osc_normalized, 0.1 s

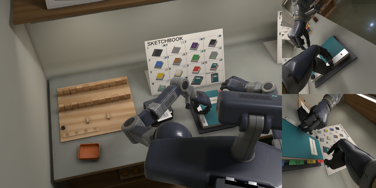R 658 27 97, 38 41 -83, 4 89 45, 9, tips 15 30 124, 15 64 126, 6 44 74, -10 40 66, -21 39 60. L 527 132 62, 1 0 -100, -30 95 0, 18, tips 16 -32 124, 24 -64 125, 6 -66 125, -10 -40 58, -22 -41 53. Base. Camera -494 141 1422, 61 18 -77, 23 -97 -4

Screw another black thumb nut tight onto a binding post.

[0.000, 0.000, 0.000, 0.000, 0.000, 0.000, 0.81, 0.000, 0.000, 0.000, 0.000, 0.000, 0.000, 0.000, 0.000, 0.000, 0.000, 0.000, 0.000, 0.000, 0.000, 0.000, 0.000, 0.000, 0.000, 0.000, 0.000, 0.000, 0.56, 0.000, 0.006, 0.000, 0.000, -0.014, 0.000, 0.000, 0.000, 0.000, 0.000, 0.000, 0.000, 0.000, 0.000, 0.000, 0.000, 0.000, 0.000]
